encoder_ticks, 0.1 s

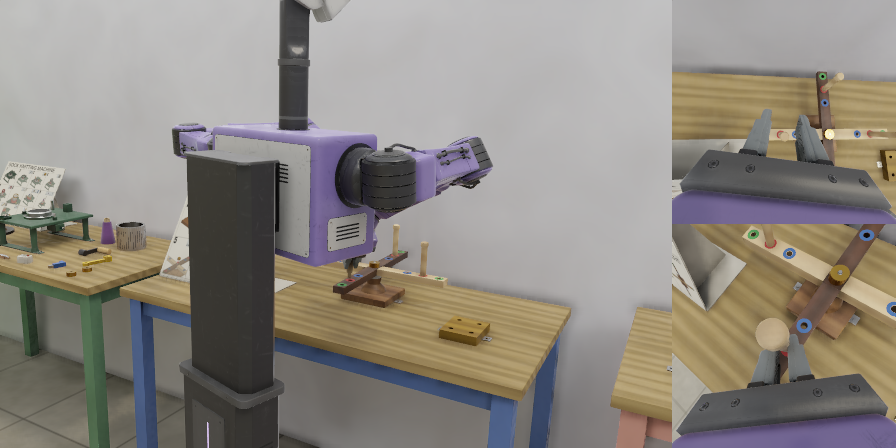R joints 96 0 61 97 45 40 51, 426 178 151, 30 52 -80, 87 -50 0, 16. L joints 102 83 82 113 49 77 19, 559 400 326, 57 6 -82, 11 -99 0, 36. Torso joints 832. Base. Camera -805 -974 636, 69 69 -22, 71 -71 3
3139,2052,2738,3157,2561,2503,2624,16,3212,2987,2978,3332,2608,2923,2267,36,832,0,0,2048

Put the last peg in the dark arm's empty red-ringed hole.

3139,2056,2736,3160,2559,2502,2625,0,3212,2988,2978,3332,2608,2923,2267,36,832,0,0,2048
